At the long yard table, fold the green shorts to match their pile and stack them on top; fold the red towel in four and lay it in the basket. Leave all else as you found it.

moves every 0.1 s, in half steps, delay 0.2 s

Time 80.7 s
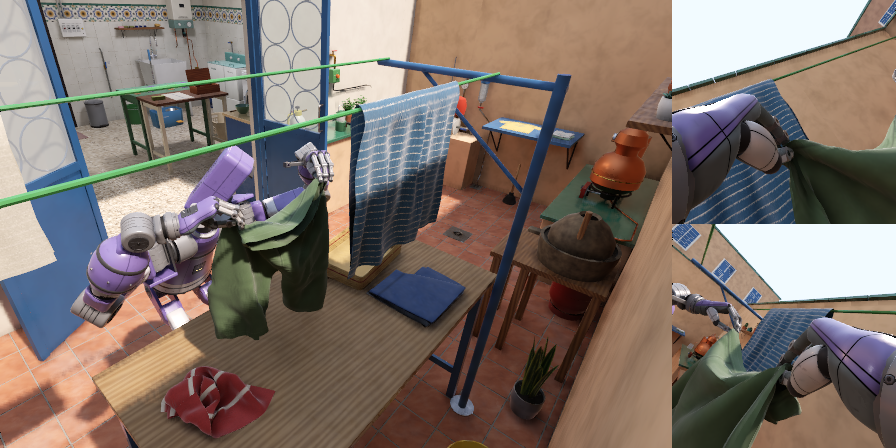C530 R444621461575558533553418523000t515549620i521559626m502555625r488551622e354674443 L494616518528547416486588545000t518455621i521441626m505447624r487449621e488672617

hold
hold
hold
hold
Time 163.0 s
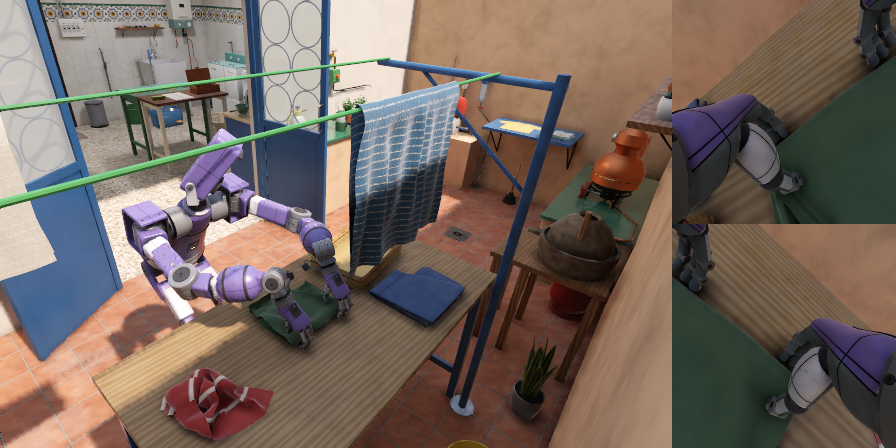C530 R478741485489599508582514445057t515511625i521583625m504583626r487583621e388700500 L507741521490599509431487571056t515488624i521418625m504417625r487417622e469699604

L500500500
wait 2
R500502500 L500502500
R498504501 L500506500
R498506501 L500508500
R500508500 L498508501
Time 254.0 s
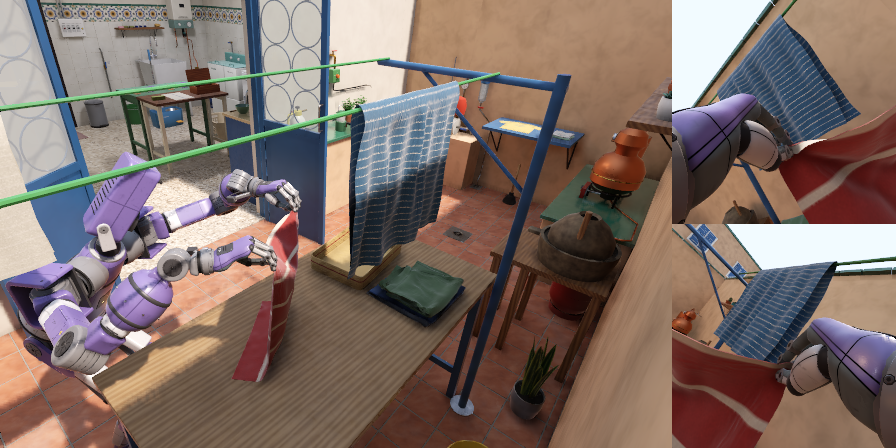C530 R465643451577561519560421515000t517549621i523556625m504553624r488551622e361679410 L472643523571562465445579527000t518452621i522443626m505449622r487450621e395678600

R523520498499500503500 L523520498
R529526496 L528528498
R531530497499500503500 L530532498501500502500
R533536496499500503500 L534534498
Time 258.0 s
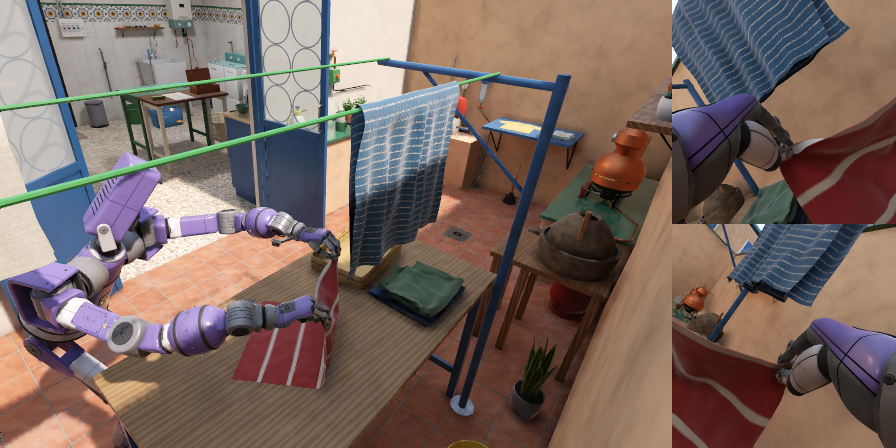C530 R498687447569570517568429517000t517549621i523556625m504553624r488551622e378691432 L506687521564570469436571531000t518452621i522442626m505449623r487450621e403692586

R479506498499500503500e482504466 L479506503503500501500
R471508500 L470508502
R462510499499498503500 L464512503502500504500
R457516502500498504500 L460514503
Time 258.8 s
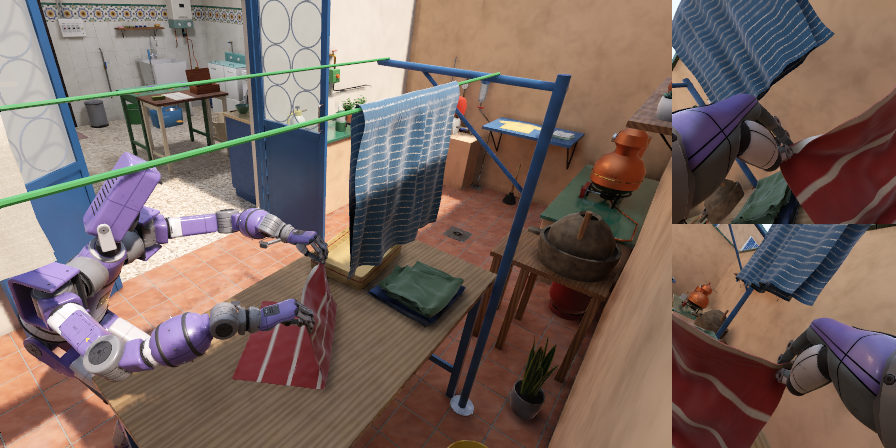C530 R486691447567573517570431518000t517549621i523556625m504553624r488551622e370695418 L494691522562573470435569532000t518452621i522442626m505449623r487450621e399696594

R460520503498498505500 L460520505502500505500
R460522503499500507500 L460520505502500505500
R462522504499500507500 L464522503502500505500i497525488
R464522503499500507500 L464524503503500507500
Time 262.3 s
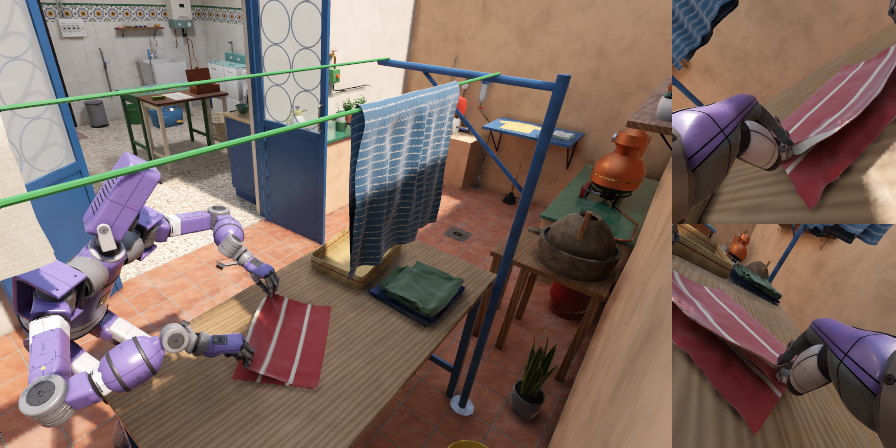C530 R441731451535593509590464523000t518550620i523557625m504553624r488551622e342707397 L449731527533593484416537540000t518452621i523442626m505449623r487450621e383705614

R489526500498500505500 L488524503502500505500
R487528501498500505500 L488526503502500505500
R487526501498500505500 L487526501502500505500e497500503
R489522500498500505500 L487524501
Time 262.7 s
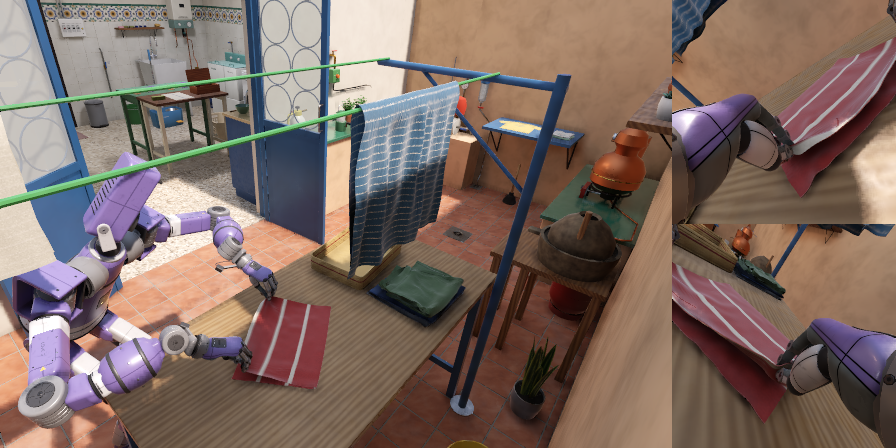C530 R439737451532594508591467523000t518550620i523557625m504553624r488551622e340709397 L446736527530594486415533541000t518451621i523442626m505449623r487450621e382706614

R491520500500500504500 L490520502502500504500
R493516499500500504500 L494514501
R496510500 L496508502
L498504501
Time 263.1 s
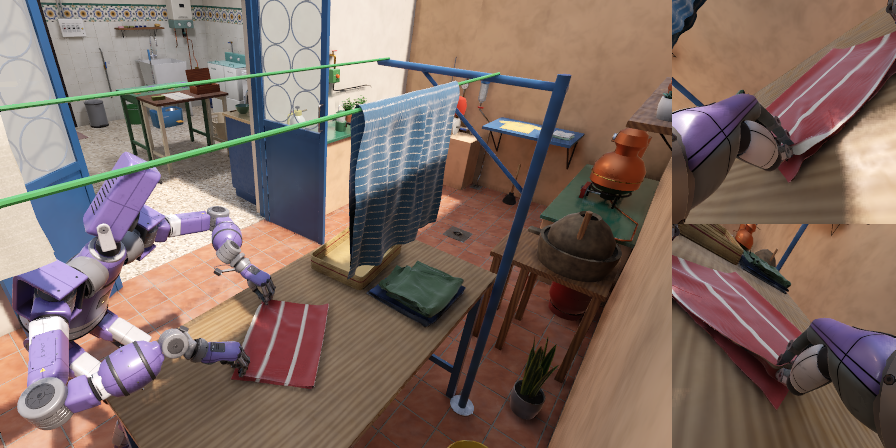C530 R436741451529595507592470524000t518550620i523557625m504553624r488551622e340710397 L444741527527595487414531541000t518451621i523442626m505449623r487450621e382706615

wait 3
Rt502524486i496478490m500492496r500501500 Lt502474484i497523489r500499500
R497500499t500510495i497487495m500497498r500504500 L498500501t500488494i498514494m499500500r500496500
Rt498491503i497498499m500504501r500508500 L498500501501500502500t498507501i498503498m499494502r500492500
R497498499t497486504i498501499m500505501 L498500501t497513503i499500499m499493502
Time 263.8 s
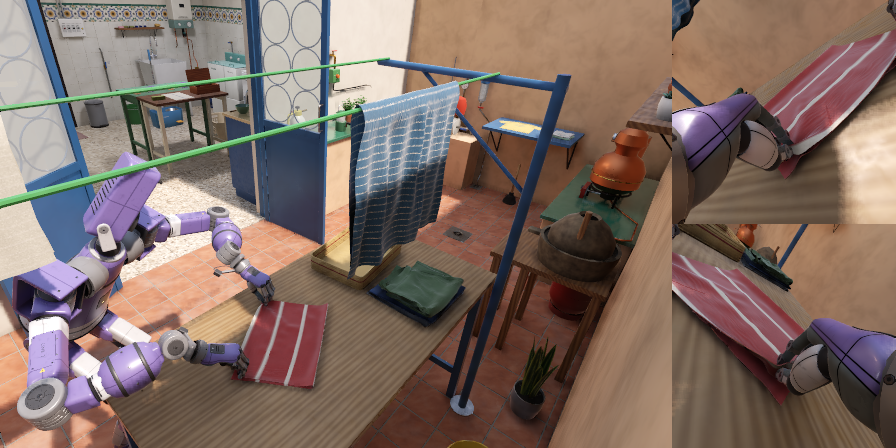C530 R436742451528596507593471524000t518550620i524557626m504553624r488551622e340710397 L443742528527595487414530541000t518452621i522442626m505449623r487449621e382707615

R497498499t498480504i498504499m500509501r500508500 L497498499t497519503i498497499m500488503r500492500
Rt499485503i499502500m500504501r500502500 Lt497515503i499498500r500497500
R497500499t500490501i499506501m500506501r500505500 L498500501t499509501i500495501m500493501r500494500
Rt500498500i500503500m500502500r500503500 Lt500502500m500498500r500497500
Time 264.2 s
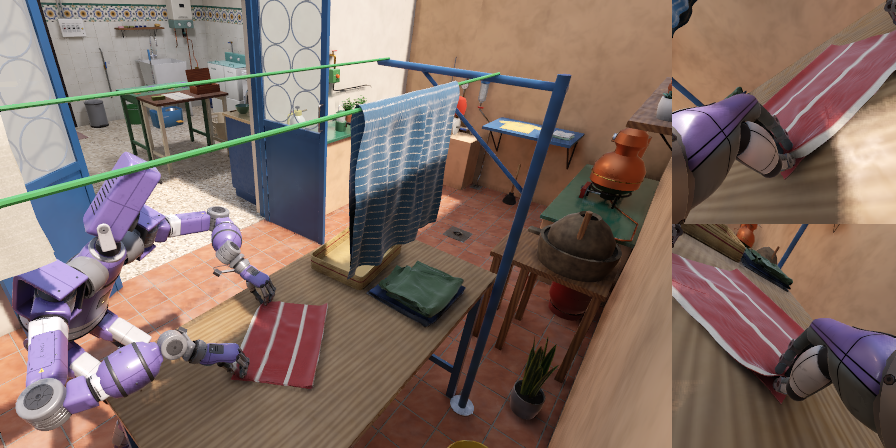C530 R435742451528596507593471524010t515535624i521559625m504560625r488560622e339710396 L443742528526596487414529542011t515466624i521440625m504440625r487440621e382707615

R498500501t500497500i501505500m500505500r500506500 L498500501t501502500i501495500m500497500r500494500
R498498501502500499500
Rt500498500 L498500501
Ri500501500 Li500499500
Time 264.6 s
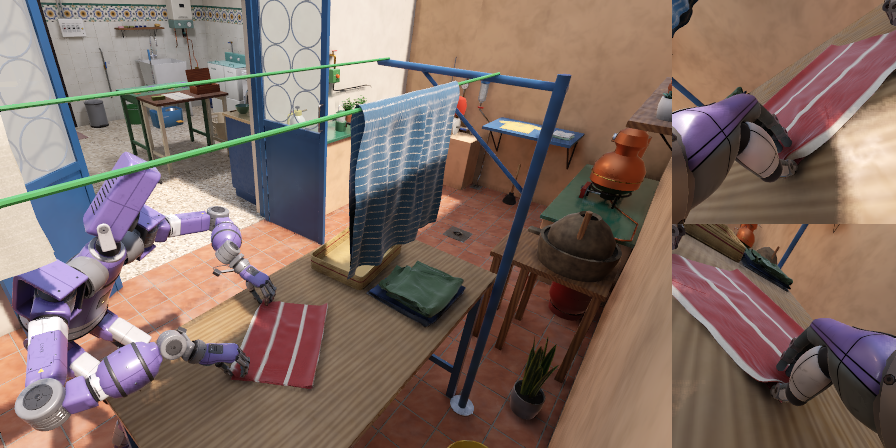C530 R435742451528596507593471524022t515528625i521565625m504566625r488566622e338710396 L442742528526596487414529542022t515472625i521435625m504435626r487434621e382706615

hold
hold
R494500501 L494500501
R487500499 L487498501
R474498501 L476496504
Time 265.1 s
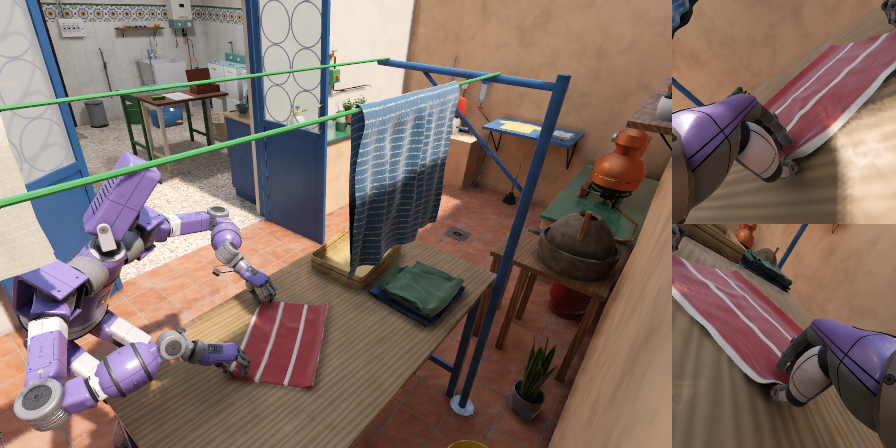C530 R435742451528596508593471524024t515527625i521566625m504567626r488567622e338710396 L442742528526596487414529542024t515472625i521434625m504434626r487433621e381706615

R465494500498500501500 L466492507
R468480501497500503500 L468476506503498501500
R477462502498500505500t500499500i500501500r500501500 L477460502503500503500t500501500i500499500m500499500
R487450501499500507500e504468494 L488452499502500505500
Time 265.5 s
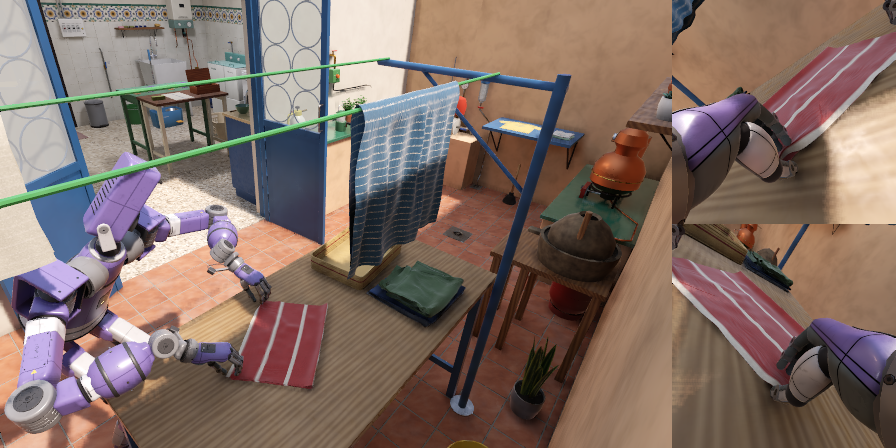C530 R429741451528596507593471524024t515527625i521566625m504567626r488567622e335709395 L436741529526596487414529541024t515472625i521434625m504434626r487433621e379706617

R496448500499500507500t500498500i500502500m500502500r500502500 L498450496503500507500t500502500i500498500m500498500r500498500
R504452498499504507500 L514452487503502507500
R511462500499508507500t500498500i500502500r500502500 L526462475503506507500t500502500i500498500m500498500r500498500
R517470499499510507500m500502500r500502500 L534470469503508507500t500502500m500498500r500498500e538486463
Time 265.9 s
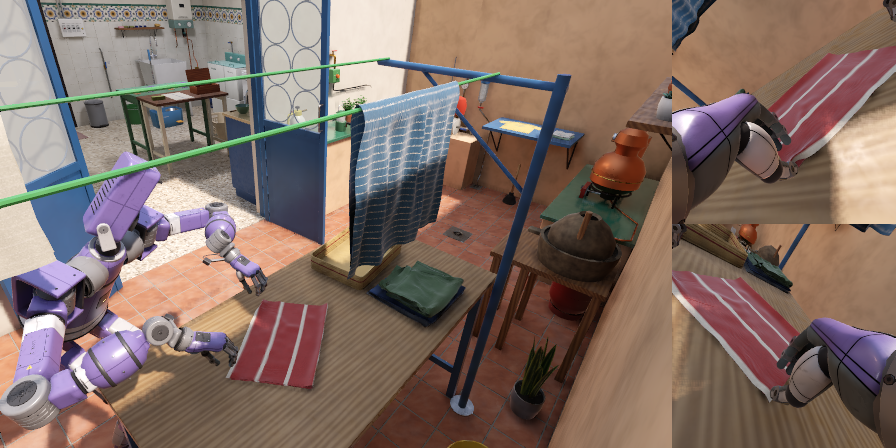C530 R426730451524597506594475524026t515526625i521568625m504568626r488568622e335704393 L434730528522597490413525542026t515474625i521432625m504433626r487432621e381702617

R517474499499512507500t500498500i500502500 L537474466502508505500e537484461
R517480499499514507500t501498500i500502500m500502500r500502500 L538478467502508505500t500502500i500498500m500498500r500498500
R517482503499516507500 L542482466504508505500t500502500
R521490512499518507500t500496500i500503500m500503500r500503500 L545488469505510506500t500504500i500496500m500497500r500497500
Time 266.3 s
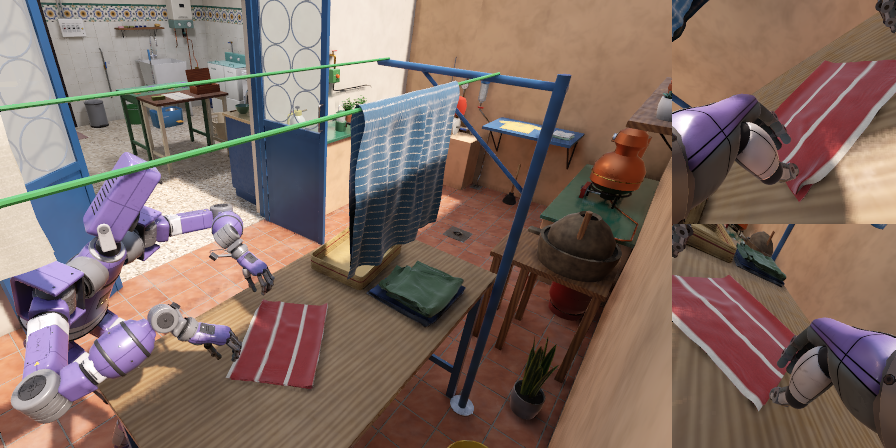C530 R429724451519598503597481516030t514524625i521570625m504570626r488570622e341701396 L442724522517598491414519547030t515476625i521431625m504430626r487430621e389699609

R525494522499520507500t500498500i500502500m500502500r500502500 L548494474505512506500t500502500i500498500m500498500r500499500
R529498535500522509500t500496500i500504500m500504500r500504500 L551498486504514505500t500504500i500496500m500496500r500496500
R531500543500520509500t500498500i500501500m500502500r500502500 L551502497504514505500t500502500i500499500m500498500r500498500
R530502546499518507500t500496500i500503500m500503500r500503500 L548502505502512505500t500504500i500497500m500497500r500496500
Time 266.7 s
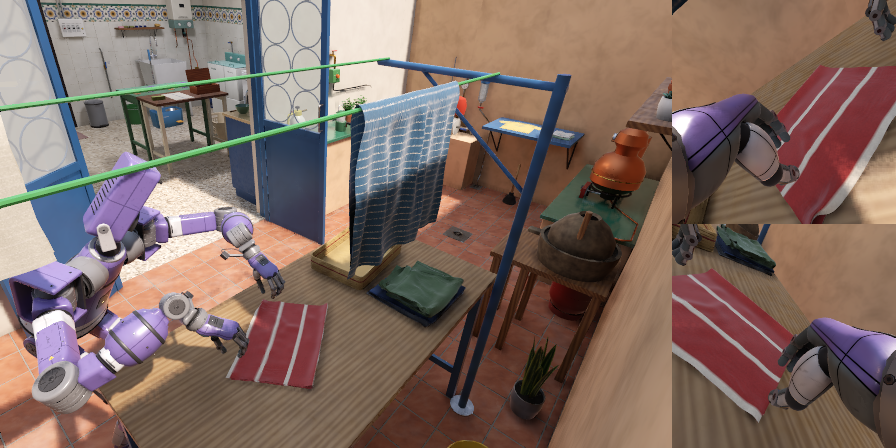C530 R434722455512599500599488500037t515521625i521573625m504573626r488574622e353699403 L453722516511599494418512556037t515479625i521427625m504427626r487427622e397697598

R528504547500516504500t500498500i500501500r500501500e551490545 L544502509502510504500t500502500i500499500r500499500
R527504549499514503500t500497500i500503500m500503500r500503500 L539504513503508501500t500503500i500497500m500497500r500497500
R525504550499512503500r500502500 L537504514503508501500m500499500r500499500
R525504550501512502500t500497500i500503500m500502500r500503500 L537504518502508504500t501503500i500497500m500498500r500497500
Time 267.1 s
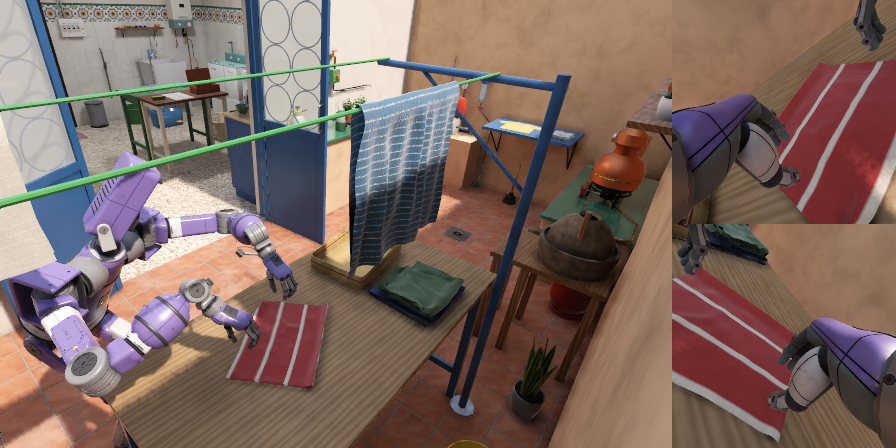C530 R440723464508600499599492489042t515518625i521575625m504576626r488576622e363698410 L461722517507600495422508562042t514482625i521425625m504424626r487424622e399697595

R525506550502512504500t500498500 L535506519502508504500
R520506544501510502500t500498500i500502500m500502500r500502500 L528506518501508502500m500498500r500498500
R516506539501510502500 L523506516500506500500t500501500
R512504525 L515504513502504499500
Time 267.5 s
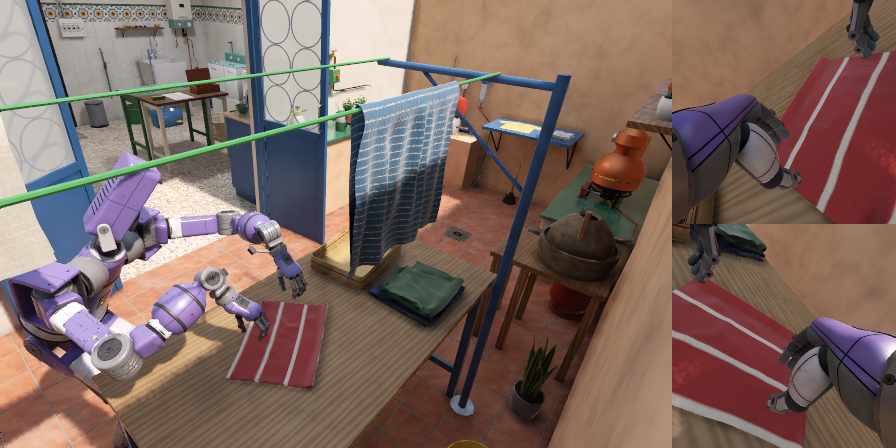C530 R445724476505600499598495479048t515515625i521578625m504578626r488579622e373697424 L469724521504600496427506568048t515485625i521422625m504422626r487421622e400697591

R507502516500504500500 L510502507
L505500502
R501500502 L501500502500500500500
hold
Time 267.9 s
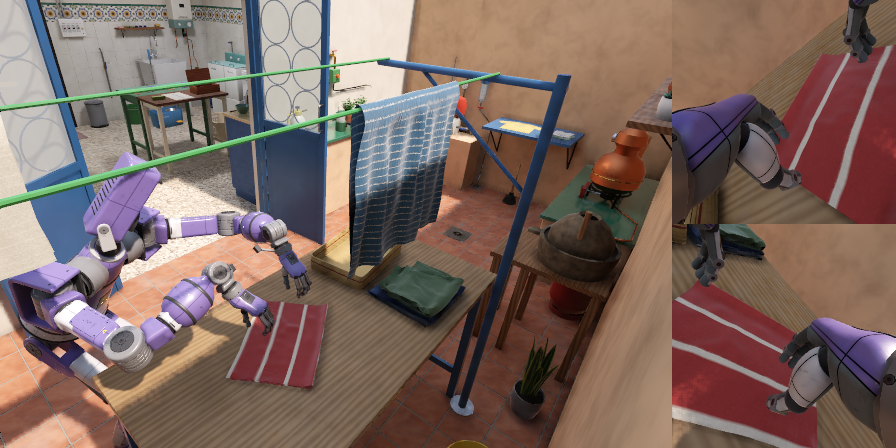C530 R447724480505600499597495476049t515515625i521579625m504579626r488580622e376697428 L472724523504600497428505569049t515485625i521422625m504421626r487421621e401697591

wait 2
B500501499
B500503497
L500502500 B500506494
B501508491
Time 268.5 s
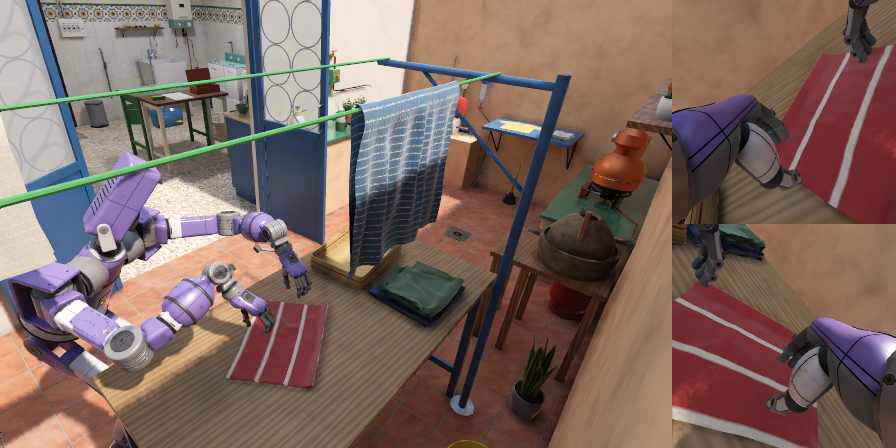C530 R447724479505600499597495476049t515515625i521579625m504579626r488580622e376697428 L472724523504600497428505569049t515485625i521422625m504421626r487421621e401697591

B501510489
B502512487
B502514485
B502517482
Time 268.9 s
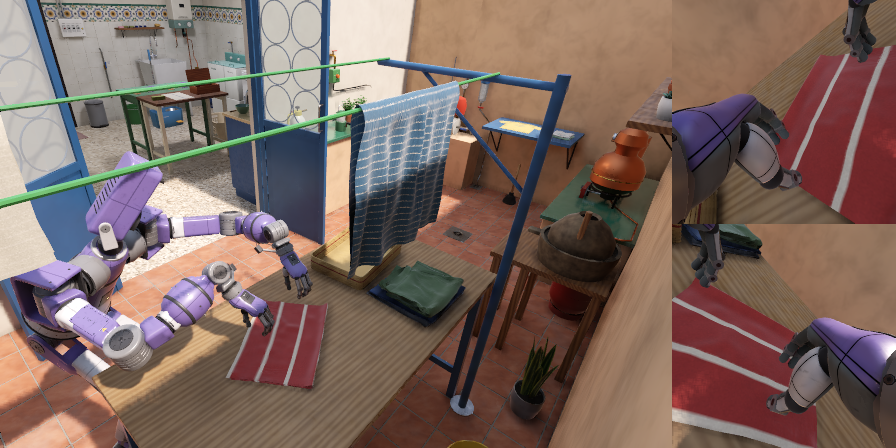C530 R447724479505600499596495473049t515515625i521579625m504579626r488580622e375697429 L473724522504600497430505571049t515485625i521422625m504421626r487421621e403697591

B502519480
B503521478
B503522476
B503524474
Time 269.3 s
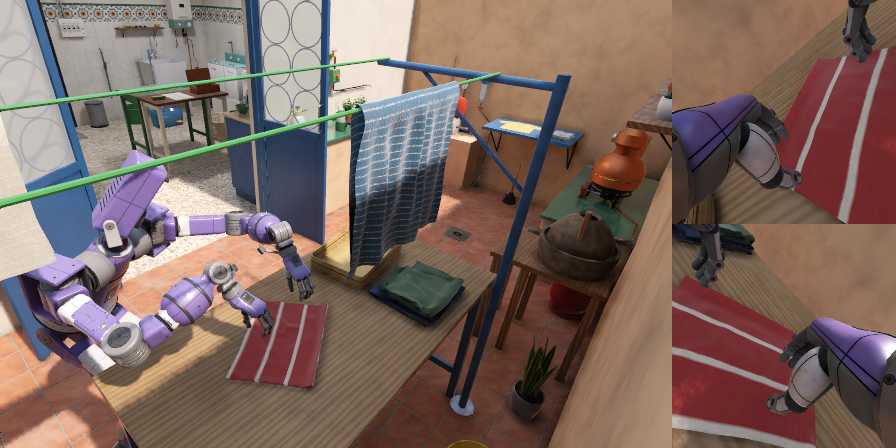C530 R447724478505600499595495468049t515515625i521579625m504579626r488580622e372697432 L475724519504600496434505575049t515485625i521422625m504421626r487421621e410697592

B504526472
B504528470
B504529469
B505531467
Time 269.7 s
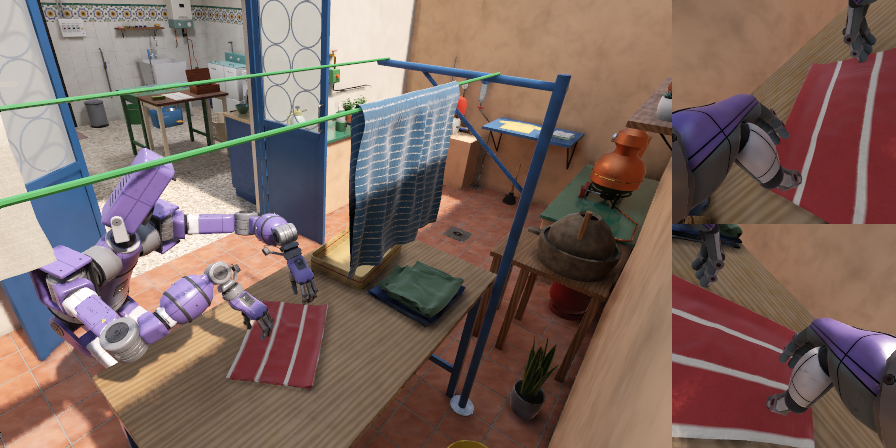C530 R448724476505600498592495461049t515515625i521579625m504579626r488580622e369697436 L478724515504600496440505579049t515485625i521422625m504421626r487421621e419697593

B505532466
B505534464
B505534463
B505536461
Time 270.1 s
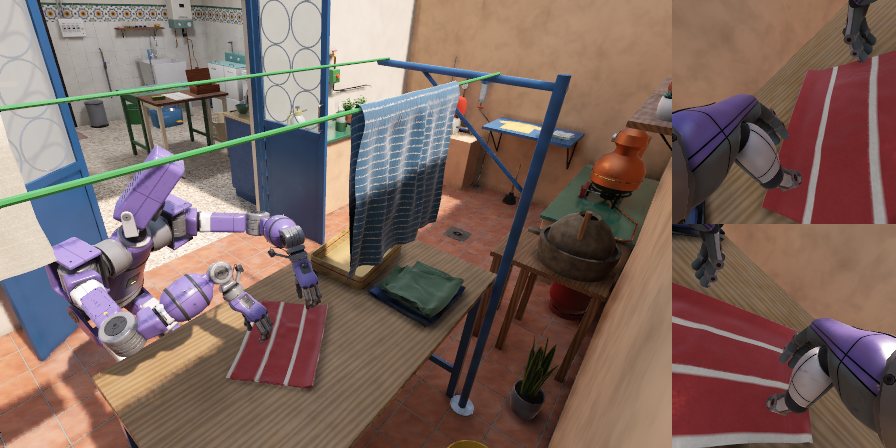C530 R448724473505600498587495451049t515515625i521579625m504579626r488580622e365697443 L483724509503600496449505586049t515485625i521422625m504421626r487421621e434697592

B506537460
B506538458
B506539458
B506539458
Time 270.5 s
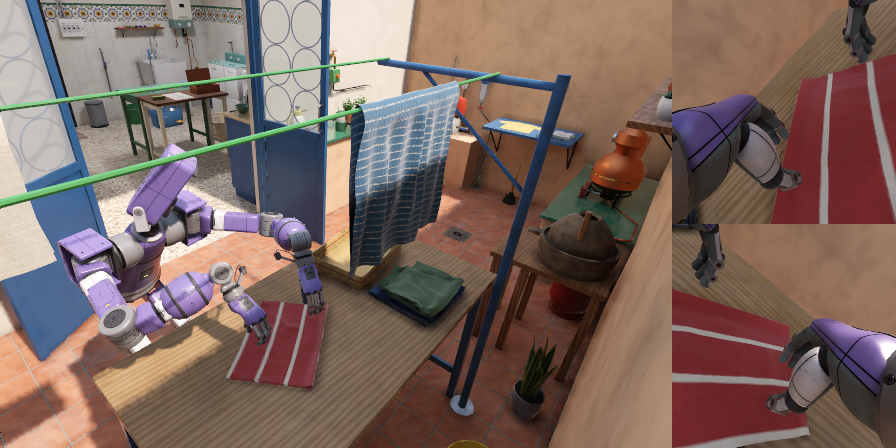C530 R448724470504600497582495442049t515515625i521579625m504579626r488580622e363697448 L486724502503600496458505591049t515485625i521422625m504421626r487421621e445697591

B506540457
B506540457
B506541457
R500500500 B506541456
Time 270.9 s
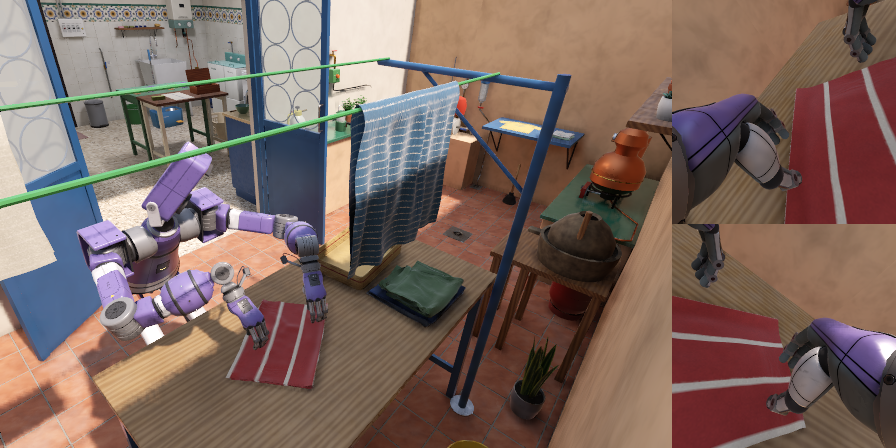C530 R447724467504600497574495433049t515515625i521579625m504579626r488580622e360697455 L489724494502600495470505595049t515485625i521422625m504421626r487421621e459697587

B507541455
B507541456
B506540457
B506540457
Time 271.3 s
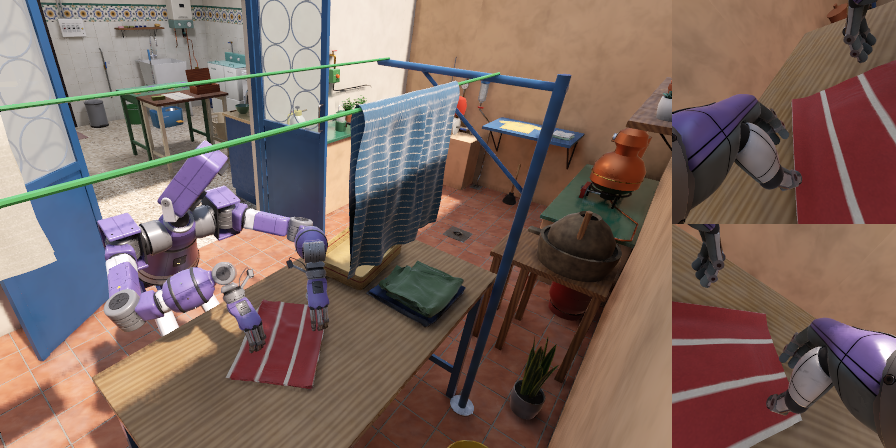C530 R446724464503600496564495423049t515515625i521579625m504579626r488580622e358697464 L492724485501600495483505598049t515485625i521422625m504421626r487421621e474697581

B506540457
B506539458
B506538459
B506536461
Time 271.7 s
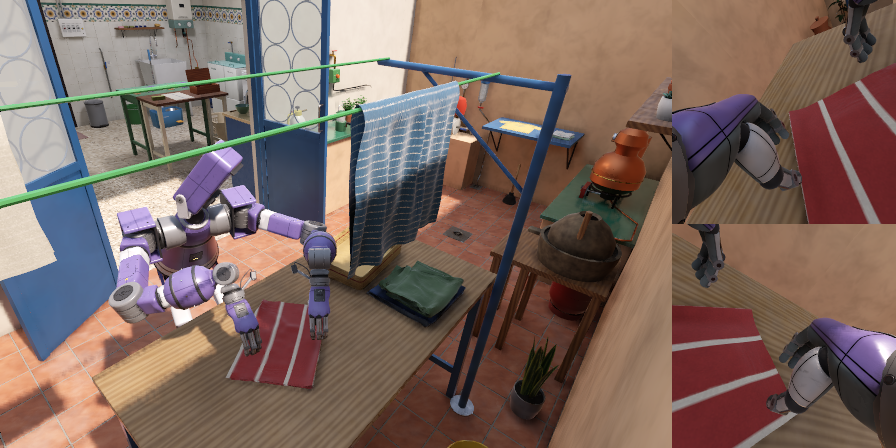C530 R445724461503600496554495416049t515515625i521579625m504579626r488580622e358697472 L493724476501600495495505600049t515485625i521422625m504421626r487421621e488697573

B505536461
B505535463
B505534463
B505532465
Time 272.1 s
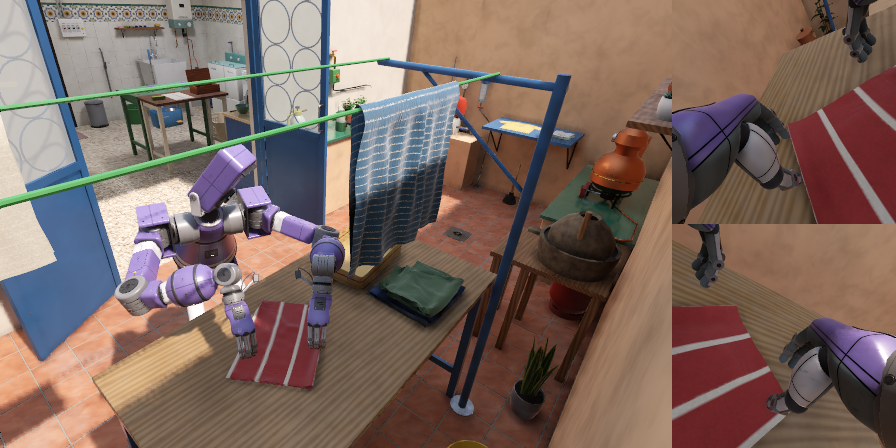C530 R443724458502600495542495409049t515515625i521579625m504579626r488580622e358697482 L492724466500600495509505599049t515485625i521422625m504421626r487421621e502697563

B504531467
B504530468
B504528470
B504527471
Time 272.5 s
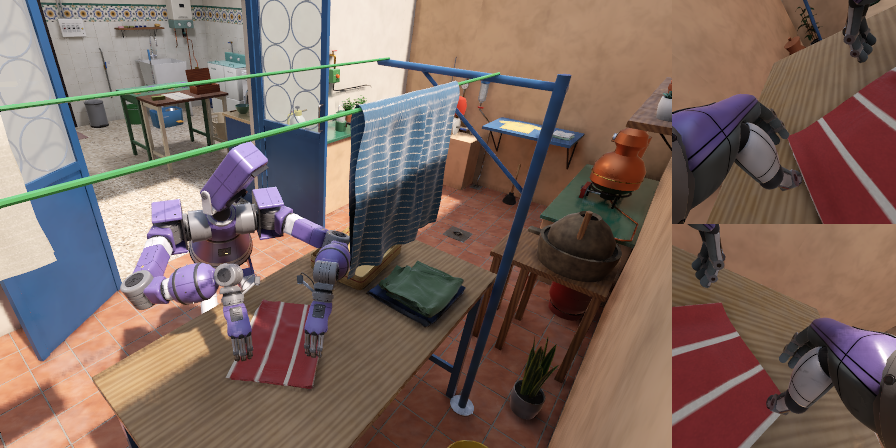C530 R441724455502600495532495405049t515515625i521579625m504579626r488580622e359697488 L491724459500600495519505598049t515485625i521422625m504421626r487421621e511697554

L499500498 B504525473
B503523475
B503520478
B502518480
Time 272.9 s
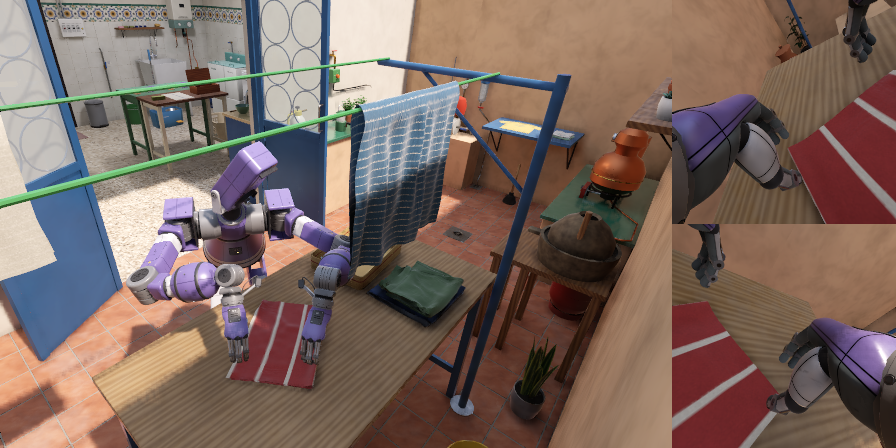C530 R440724454501600495525495403049t515515625i521579625m504579626r488580622e361697492 L490724453499600495526505596049t515485625i521422625m504421626r487421621e516697548

B502517483
B502515484
B502513486
B501510489
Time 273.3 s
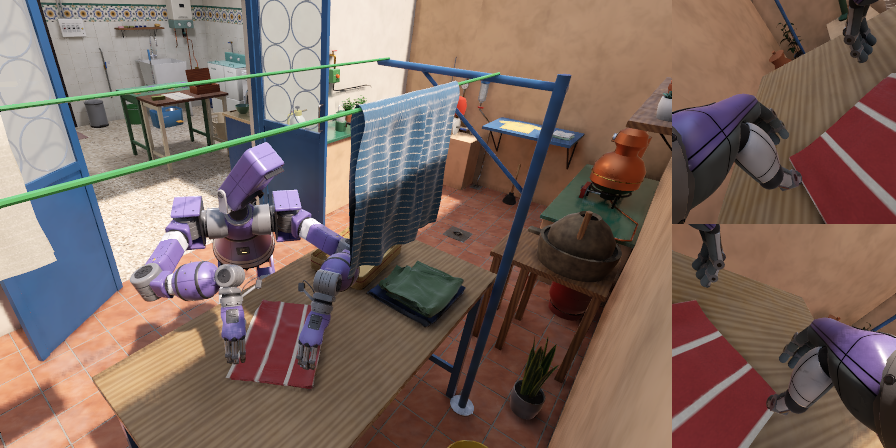C530 R439724453501600495519495402049t515515625i521579625m504579626r488580622e362697496 L489724449499600495532505594049t515485625i521422625m504421626r487421621e520697542

B501508492
B501505494
B500503496
hold
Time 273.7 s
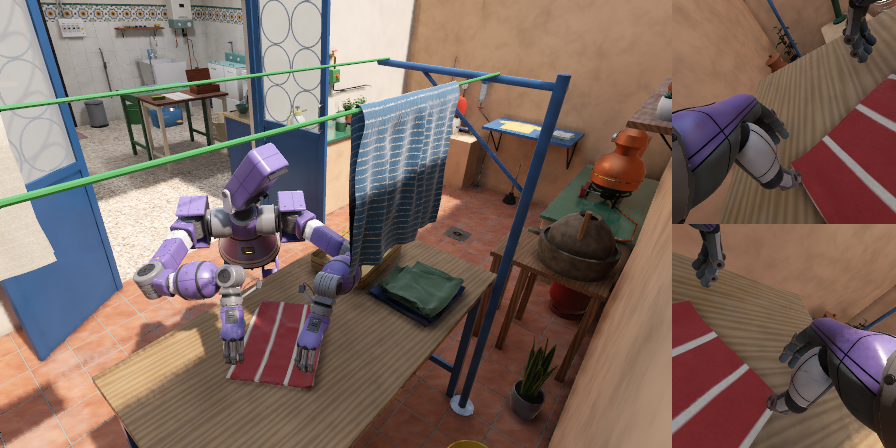C530 R438724452501600495515495401049t515515625i521579625m504579626r488580622e363697498 L488724447499600495536505593049t515485625i521422625m504421626r487421621e523697538

hold
hold
hold
R502504499 L499504498
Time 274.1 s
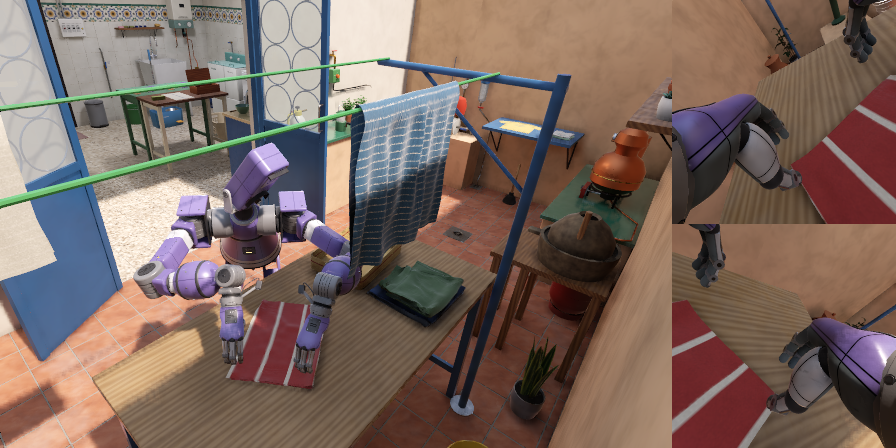C530 R438724452501600495515495401049t515515625i521579625m504579626r488580622e363697498 L488724447499600495536505593049t515485625i521422625m504421626r487421621e523697538

R501510497502502499500t500501500i500499500m500499500r500499500 L498510496502498499500t500499500m500501500r500501500
R504520494503506501500 L499520494504494498500
R505528491505508502500t500502500i500498500m500498500r500498500 L499528492504492498500r500502500
R505536491505508502500t501505499i500498499m500498499 L498538490504492500500t500499500i500501500m500501500
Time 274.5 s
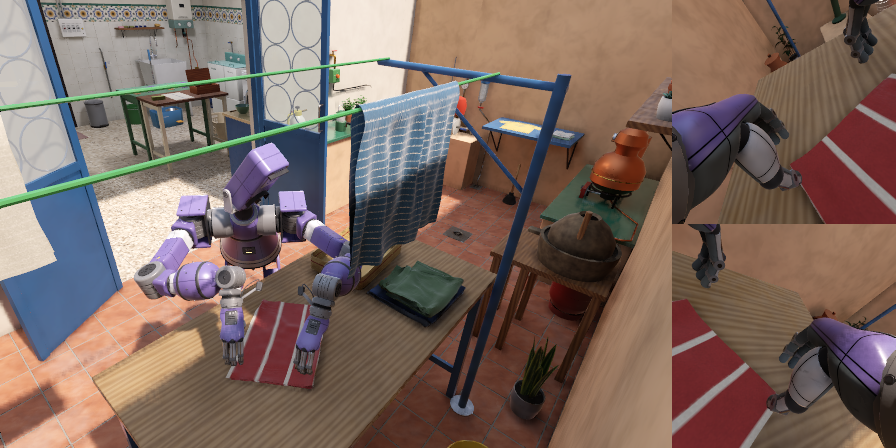C530 R438726452501600496514496401049t515515625i521579625m504579626r488579622e363698498 L487726446499600496535504593048t515485625i521422625m504422626r487421621e522697538

R505540491504506500500t500502500i500498500r500498500 L500542489504494500500t500498500i500502500m500502500
R503544492504504500500t500504500i500498500m500498500 L499544492504496498500t500495499m500502499
R501544493t500499500i500500501m500499500 L499542494504498498500t500499500
R500538496502500499500 L499538494504498498500
